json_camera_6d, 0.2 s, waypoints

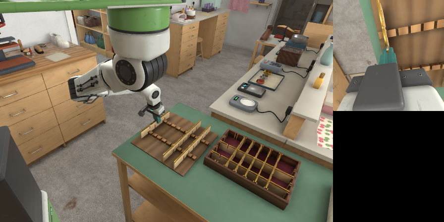R -50 52 1194, 12 67 74, 79 39 -47, 4. Base. Camera 1616, 4 -81 -59
{"arm": {"position": [-0.050, 0.052, 1.194], "rotation": [0.601, -0.638, 0.482, 0.791, 0.386, -0.475], "gripper": 0.004}, "base": [0.000, 0.000, 0.000]}

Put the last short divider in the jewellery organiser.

{"arm": {"position": [-0.049, 0.032, 1.180], "rotation": [0.600, -0.639, 0.481, 0.792, 0.386, -0.474], "gripper": 0.000}, "base": [0.000, 0.000, 0.000]}
